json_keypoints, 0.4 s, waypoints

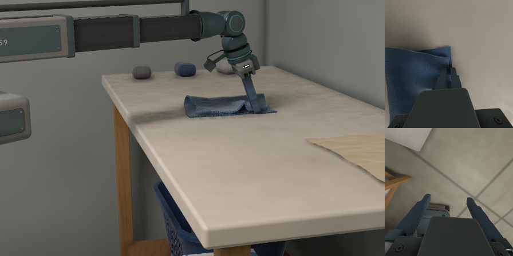R 793 -170 885, 0 0 -100, 0 -100 0, 80. L 222 927 900, 12 32 -94, 84 -53 -8, 7. Camera 1286 -375 1264, -69 69 -24, 71 70 -2
{"right": {"points": [793.5, -169.9, 1005.5, 793.3, -119.9, 885.5, 793.3, -219.9, 885.5]}, "left": {"points": [207.8, 889.2, 1012.9, 233.0, 919.9, 898.9, 210.2, 934.3, 900.9]}}

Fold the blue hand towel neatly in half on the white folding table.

{"right": {"points": [793.4, -169.0, 1005.3, 793.2, -119.0, 885.3, 793.2, -219.0, 885.3]}, "left": {"points": [222.3, 882.8, 1014.4, 232.4, 921.9, 900.6, 210.1, 936.0, 906.7]}}
